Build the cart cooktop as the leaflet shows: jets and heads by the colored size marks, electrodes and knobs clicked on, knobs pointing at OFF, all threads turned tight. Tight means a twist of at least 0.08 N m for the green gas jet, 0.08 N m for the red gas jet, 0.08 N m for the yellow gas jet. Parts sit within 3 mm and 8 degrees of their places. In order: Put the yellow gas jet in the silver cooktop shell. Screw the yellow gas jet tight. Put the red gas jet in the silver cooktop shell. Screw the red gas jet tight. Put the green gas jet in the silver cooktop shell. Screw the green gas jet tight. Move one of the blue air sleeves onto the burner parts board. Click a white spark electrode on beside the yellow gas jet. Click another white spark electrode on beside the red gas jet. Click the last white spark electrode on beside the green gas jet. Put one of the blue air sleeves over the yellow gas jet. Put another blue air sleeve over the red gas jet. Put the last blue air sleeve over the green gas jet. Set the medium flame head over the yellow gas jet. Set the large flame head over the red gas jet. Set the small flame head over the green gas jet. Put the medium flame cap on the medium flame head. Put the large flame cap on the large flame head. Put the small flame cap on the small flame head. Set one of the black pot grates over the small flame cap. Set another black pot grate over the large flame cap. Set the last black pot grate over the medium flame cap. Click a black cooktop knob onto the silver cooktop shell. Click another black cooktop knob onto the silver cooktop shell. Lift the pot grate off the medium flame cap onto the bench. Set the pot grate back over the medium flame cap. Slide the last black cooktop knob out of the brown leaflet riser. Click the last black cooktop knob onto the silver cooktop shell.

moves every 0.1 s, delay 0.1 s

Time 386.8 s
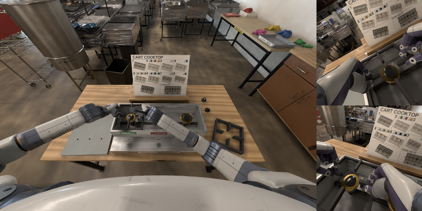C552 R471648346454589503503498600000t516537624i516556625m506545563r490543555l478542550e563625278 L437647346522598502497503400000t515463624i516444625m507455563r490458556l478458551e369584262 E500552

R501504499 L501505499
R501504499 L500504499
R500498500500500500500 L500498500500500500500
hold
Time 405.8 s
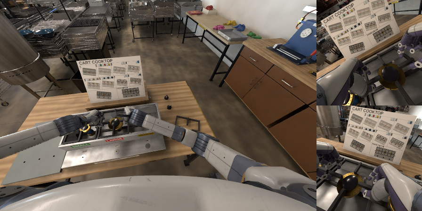C552 R447645339453588497485495599018t516524625i515569625m507543573r490540563l479539558e552619287 L414645334520598508515505401018t515476624i515430625m506457573r490460563l478461557e360565247 E500552

R542494497500505500500r500500502 L542494503500505500500r500500502
R547498498500505500500r500500502e540504491 L547498504500505500500
R549500497499505500500e542502490 L548499504500505500500l500500501
R548500497499505500500e542500488 L547500503500505500500
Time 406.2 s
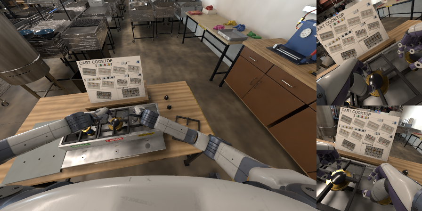C552 R465642337453588501492495600018t516524625i515569625m506543574r490540565l479539560e564621284 L431642335520598506508505400018t515476624i515430625m506457574r490460566l479461559e362574252 E500552

R548500497500504500500e541499486 L548500503500505500500
R547501497500504500500e540497485 L548500503500505500500
R548501497500505500500e540495484 L548499503500505500500e524531527
R547501497500505500500 L547500503500504500500e526528527
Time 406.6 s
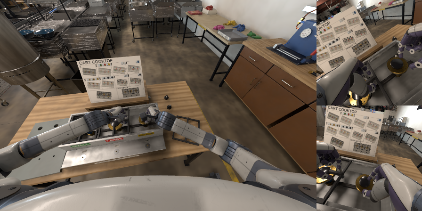C552 R482642336453588503498495600018t516524625i515569625m506543574r490540566l479539560e581620278 L449641336521598505502505400018t515476624i515430625m506457574r490460566l478461559e370589261 E500552

R548500497500505500500 L548500503500504500500
R547500497499504500500 L548500503500505500500
R548500497499504500500 L548500503500505500500
R548500497500505500500 L548500503500505500500
